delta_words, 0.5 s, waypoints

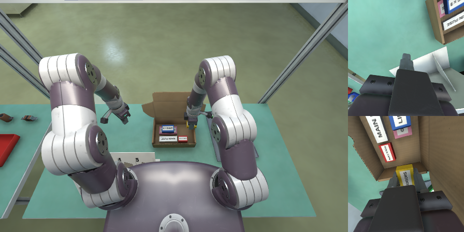R 104 764 414, 2 100 0, 2 0 100, 39. L -268 679 387, -1 100 -2, 77 -1 -63, 0. Base. Head 0 58. Camera 880, 0 85 53, 100 0 0

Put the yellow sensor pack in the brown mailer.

R left 44 down 46 away 11 ccw 2 tipleft 1 close 5 L right 0 B500500500 E500499
